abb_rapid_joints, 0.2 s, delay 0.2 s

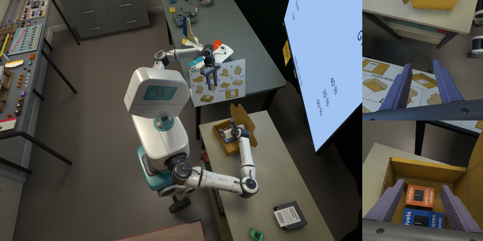R joints 77 38 -91 99 -83 49 -33, 464 -1 62, 4 61 -79, 100 -5 1, 69. L joints 94 55 -78 90 -75 93 -43, 499 256 219, 4 -29 -96, -99 -16 1, 40. Torso joints 346. Base. Camera -8 -513 1303, 16 49 -86, 91 -41 -7
T_ROB_R: MoveAbsJ [76.7,37.5,-91.4,99.4,-82.9,48.5,-32.6], vmax, fine, tool0;
T_ROB_R: g_MoveTo 69.2;
T_ROB_L: MoveAbsJ [94.0,55.1,-78.2,90.3,-75.0,93.1,-43.2], vmax, fine, tool0;
T_ROB_L: g_MoveTo 40.0;
Set_torso [345.9];
Set_base [0.0,0.0,0.0];

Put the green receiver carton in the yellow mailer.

T_ROB_R: MoveAbsJ [84.4,42.2,-89.8,105.2,-80.0,58.5,-24.7], vmax, fine, tool0;
T_ROB_R: g_MoveTo 77.2;
Set_base [-0.1,-0.1,0.0];
